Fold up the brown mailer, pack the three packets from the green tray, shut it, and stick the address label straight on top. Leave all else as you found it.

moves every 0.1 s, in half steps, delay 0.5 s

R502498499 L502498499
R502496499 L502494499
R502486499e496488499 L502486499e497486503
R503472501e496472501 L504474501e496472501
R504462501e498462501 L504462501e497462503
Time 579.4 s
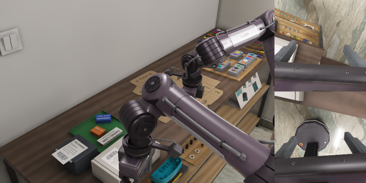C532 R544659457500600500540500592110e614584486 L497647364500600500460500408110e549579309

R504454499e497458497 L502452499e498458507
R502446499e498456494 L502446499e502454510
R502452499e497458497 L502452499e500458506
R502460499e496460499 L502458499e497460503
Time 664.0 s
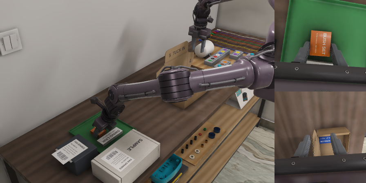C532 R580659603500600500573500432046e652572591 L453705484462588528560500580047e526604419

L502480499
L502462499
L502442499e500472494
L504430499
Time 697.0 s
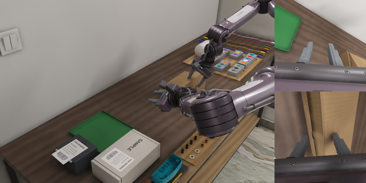C532 R570682557477595521428469562058e645584575 L510663491443543570552452571034e544599372

R504522499 L410516409520476474500
R504518501 L408518410521478475500
R503512501 L411526411521478475500
R503508501 L413532412520478474500
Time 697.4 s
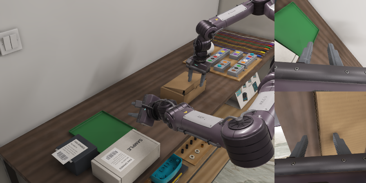C532 R571684556497600503424496565058e639586572 L488664470440544567527432569034e558604358

L416544415518478474500
L420556418517478477500
R503482501 L423568421518480479500e441516561
R499456503497500499486 L427568428517482481500e440534570
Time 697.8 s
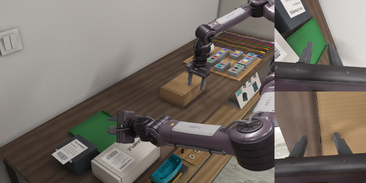C532 R572689555497600503424496565061e638588572 L467668448437546563500419559034e560604357

R477428525 L458544454510488488500e461534550
R457416547497500497500 L490512484
R468442535
R490480512
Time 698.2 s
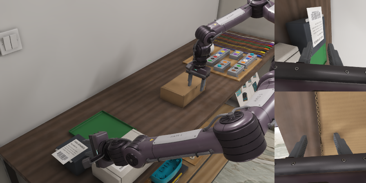C532 R571690555497600503424496565061e638589572 L448678429437549560475414543034e552603364

R503498503
hold
hold
hold
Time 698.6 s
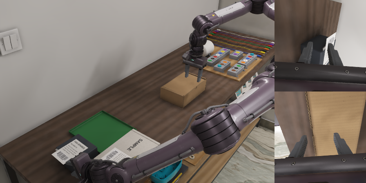C532 R566676561499600501424499565059e637583570 L437689419437550559463413534034e544608373

hold
hold
R503500503 L504496505
hold
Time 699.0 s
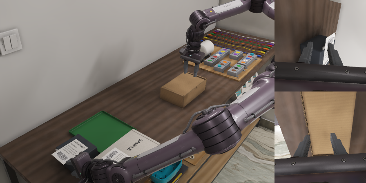C532 R564674562499600501424499565047e636582570 L437688419436550559463413534034e544608372

L505496502
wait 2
L499498503
L481504518
R503500501 L462508531500498500500
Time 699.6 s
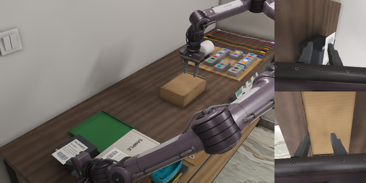C532 R564674563499600501424499565047e636582570 L437688419436550559463413534034e544608373

L463506532
L473502525
L481498519
L487494517500500500500
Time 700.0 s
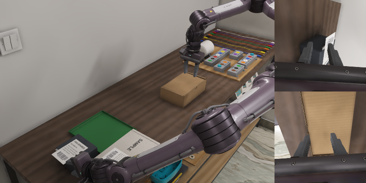C532 R565674562499600501424499565047e636582570 L436689420436550559463413534034e544608373

L493494511
hold
hold
L504498501500500500466
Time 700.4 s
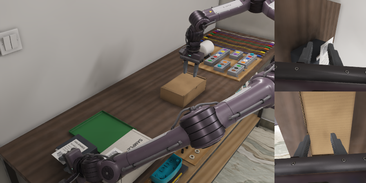C532 R564674563499600501424499565047e636582570 L428691426436550558463413533034e539613382

hold
hold
hold
hold
hold
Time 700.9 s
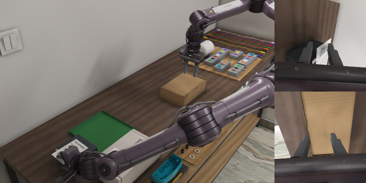C532 R564674563499600501424499565047e636582570 L426690428436550558463413533034e537614385

hold
hold
L507506495
L506498494
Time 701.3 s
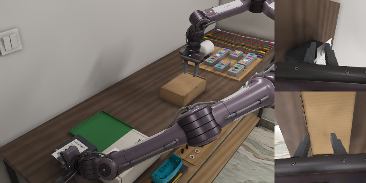C532 R564674563499600501424499565047e636582570 L426690428436550558463413533014e537614385

L503488490
L500474489
L499458485
L499446492
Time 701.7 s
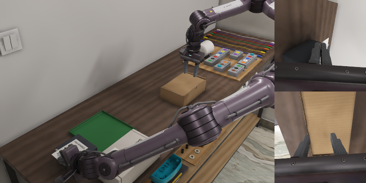C532 R564674563499600501424499565047e636582570 L426689428435548559464413532002e537614385

L499438496
L502458499
hold
hold
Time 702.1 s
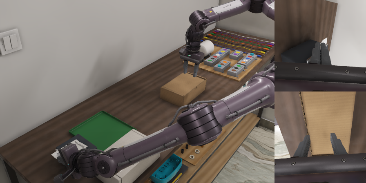C532 R564674563499600501424499565047e636582570 L425686427436550558463413533000e538612384

hold
L540482547503514501500
L578468593504526501500e511476477
L592464607507530502500e510478481
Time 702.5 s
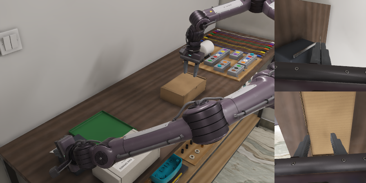C532 R564674563499600501424499565047e636582570 L425676426436550558462413533000e540606379

L592470609507532502500
L590480608506534500500
L590484608508534499500
L592488609508532499500
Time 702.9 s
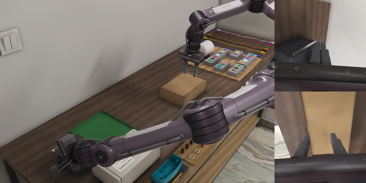C532 R564674563499600501424499565047e636582570 L428675430439550561464413534000e540605378

L594490609507532502500
L594492609507534502500e476498534
L594496607506534500500e473500544
L591494605506532500500e473502548
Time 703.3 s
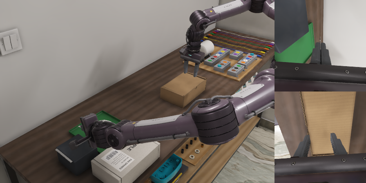C532 R565674563499600501424499565047e636582570 L447669455455546577473411538000e543602374

L593496605508532499500e471504555
L595498604509532501500e469504562
L592500603507532502500e472510570
L593496605507532502500
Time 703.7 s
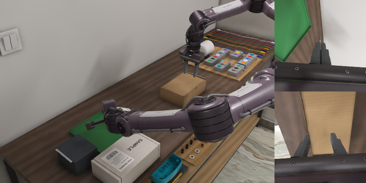C532 R564674563499600501424499565047e636582570 L467668479476541588483409538000e540602377

L594500602506532500500
L593502600506532500500
L592502601507532502500
L592506601509532501500e493528605
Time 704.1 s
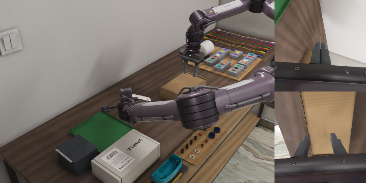C532 R564674563499600501424499565047e636582570 L487668503498536593493407536000e535602388

L592510601508532499500e502534612
L591516599507532502500e513540614
L590520597507530502500e526544620
L590526595506530500500e543552625
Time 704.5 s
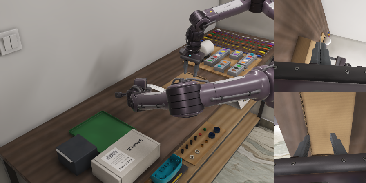C532 R564674563499600501424499565047e636582570 L507668526522531592502405532000e530606405

L584526587506528500500e558560619
L553514553504516501500e543540574
L518502515
hold
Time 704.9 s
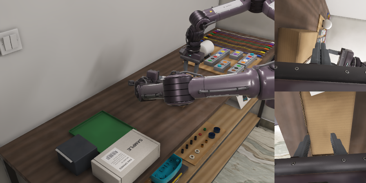C532 R564674563499600501424499565047e636582570 L527671549545526586509403524000e530613428

hold
hold
hold
L499500498
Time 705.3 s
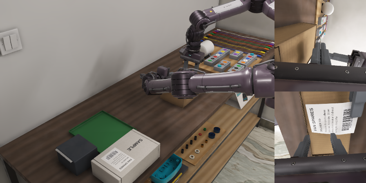C532 R565674563499600500424499565047e636582570 L543676568561523576514403518000e539622450

L499500496
hold
hold
hold
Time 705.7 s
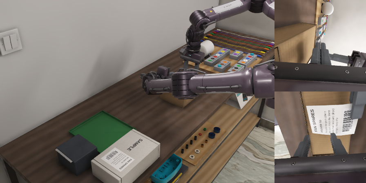C532 R564674563499600501424499565047e636582570 L543676567560523577514403518000e539622450

hold
R482516485 L503510497
R463534473 L503520497
R465538474 L503524497
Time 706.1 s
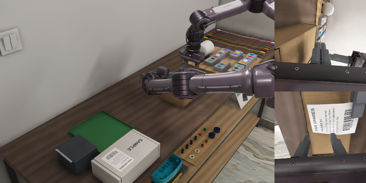C532 R565674563499600501424499565047e636582570 L542676567560523577514403518000e539623450

R478534485 L502522495
R491530493e478514487 L505522496
R501524496 L506518498
R503522497 L508510497
R501524497 L508500497500502500513
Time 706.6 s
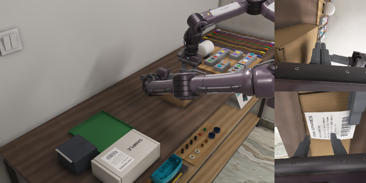C532 R560678560499600500424499565047e631585567 L543679567560523576514403518000e540625451

R502518499
hold
hold
hold
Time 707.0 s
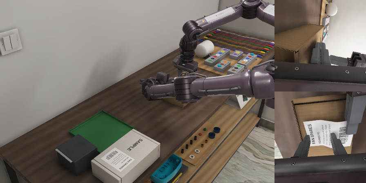C532 R557685558499600501424499565047e627588565 L542685567560523577514403518000e543628452

hold
hold
R501502497
R502510499
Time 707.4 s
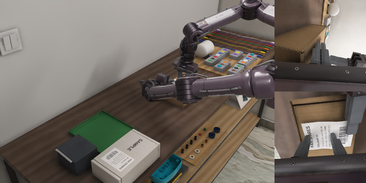C532 R557687558498600501424498565047e627589565 L542686567560524576515403519002e543629453

R504514499
R504516499 L501498496
R504516499 L491496486500500500497
L480496473500500500536
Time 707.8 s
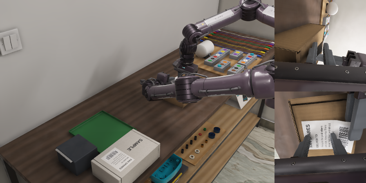C532 R557689558499600501424499565047e627590565 L543685567561523576514403518013e543629453

L472494463
L469484462
L460456453
L455424446
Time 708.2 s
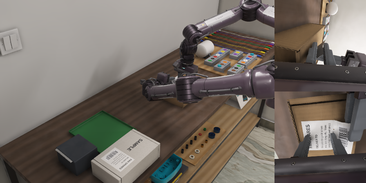C532 R557689558498600501424497565047e627590565 L543685567561523576514403518013e543629453

L466416453
L471422460
L483452476
hold
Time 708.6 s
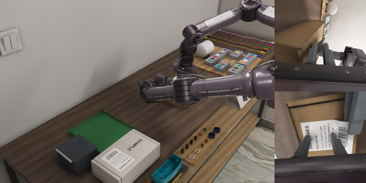C532 R555689557497600501423497564047e626590565 L539684561561523576514403518011e540627448

L505498502
hold
L503498501
R511520502
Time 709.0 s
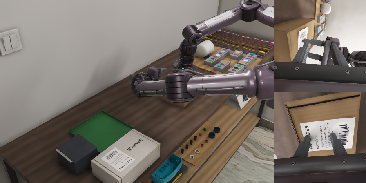C532 R556689558497600502424497565047e626590565 L530667550560523577514403518049e531614435

hold
R513508502
R510494503
R491490512499494496500
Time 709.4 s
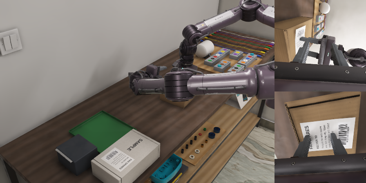C532 R556689558497600501424497565047e626590565 L529665549561523576514403518049e531613434

R474492516499486498500
R481508507500490500500
R496522499
R504522499
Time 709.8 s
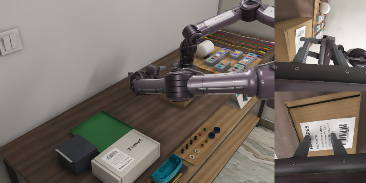C532 R556689558498600501424497565047e626590565 L529665549561523576514403518049e531613434

hold
R504508499
R502494499
R488490508
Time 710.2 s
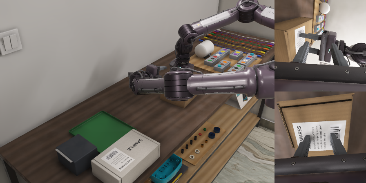C532 R552689561499600501420498560046e623591562 L529665549561523576514403518049e531613434

R478492516
R487508511
R501524502
R506524500
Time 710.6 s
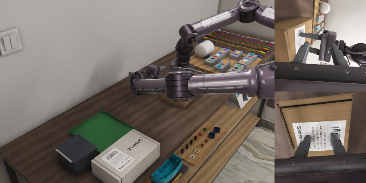C532 R552689561498600502420498560047e623591562 L529665549561523576514403518049e531613434

R506526500
hold
R506526500
hold
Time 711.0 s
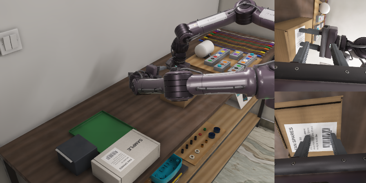C532 R548689563498600501420498560046e620592559 L529665549561523576514403518049e531613433

hold
R506498500
R511468502499500496533e504478501
R528430513e524454515
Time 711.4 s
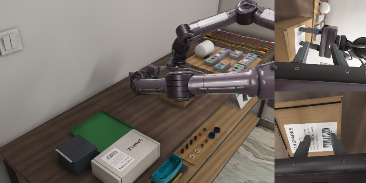C532 R548689563497600502420497560047e620593559 L529665549561523576514403518049e531613434

R549406523e543442525
R558404526e549444525
R554414525
R532450518
R510486505
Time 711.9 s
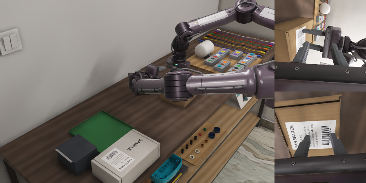C532 R549685564499600501420498560047e620591559 L528665550561523576513403518049e531614434

R500500500
hold
hold
hold
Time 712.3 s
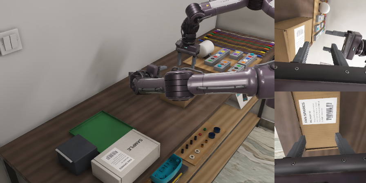C532 R560665570498600501420498560075e633578566 L529664549561523576514403518049e531613433

hold
hold
hold
hold
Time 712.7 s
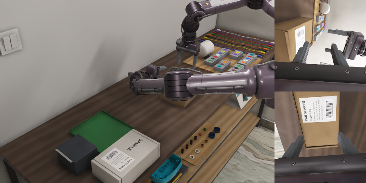C532 R560665570499600501420499560080e634577566 L529665549561523576514403518049e531613434

hold
hold
hold
hold
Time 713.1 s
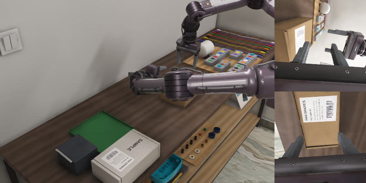C532 R560665570499600501420498560080e634577566 L529665549561523576514403518049e531613433

hold
hold
hold
hold
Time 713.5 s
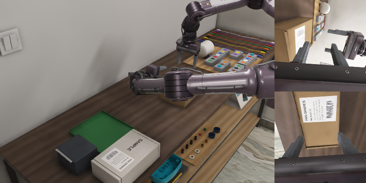C532 R560665570499600501420498560080e634577566 L529665549561523576514403518049e531613433

hold
hold
hold
hold
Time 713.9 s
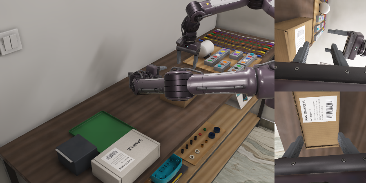C532 R560665570499600501420498560080e634577566 L529665549561523576514403518049e531613433

done
